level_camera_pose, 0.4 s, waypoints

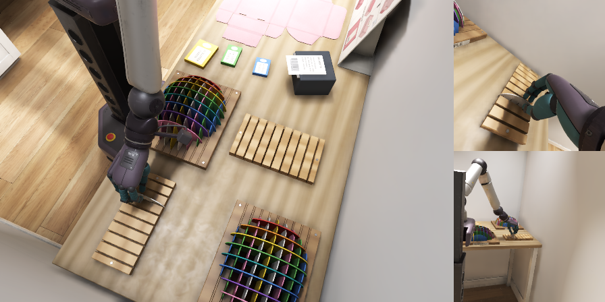R -197 697 229, -7 98 -16, -36 -17 -91, 9, tips 15 35 124, 24 59 125, 6 59 126, -9 40 66, -22 39 60. Base. Camera 754, 2 90 44, 100 -3 0
R451674307493598484464483409009t500500500i500500500m500500500r500500500l500500500 B500500500

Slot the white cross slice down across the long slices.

R451677307493598484463482409008 B500499500
